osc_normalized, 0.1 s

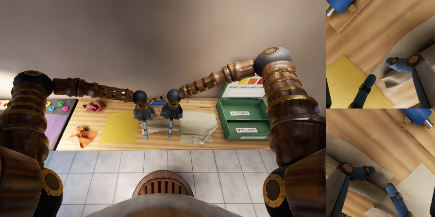R 566 -59 60, 9 0 -100, -11 -99 -1, 40, tips 0 -29 178, 146 0 157, 0 30 179, -146 0 158. L 558 125 58, 9 0 -100, 10 -99 1, 40, tips 0 30 179, 146 0 157, 0 -29 179, -146 0 157. Base. Head 0 56. Camera 110 1 871, 55 0 -83, 0 -100 0

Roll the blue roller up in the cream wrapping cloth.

[-0.062, 0.000, 0.003, 0.000, 0.000, 0.000, 0.59, 0.000, 0.000, 0.000, 0.000, 0.000, 0.000, 0.000, 0.000, 0.000, 0.000, 0.000, 0.000, -0.074, -0.003, -0.001, 0.000, 0.000, 0.000, 0.59, 0.000, 0.000, 0.000, 0.000, 0.000, 0.000, 0.000, 0.000, 0.000, 0.000, 0.000, 0.000, 0.000, 0.000, 0.000, 0.000, 0.000]
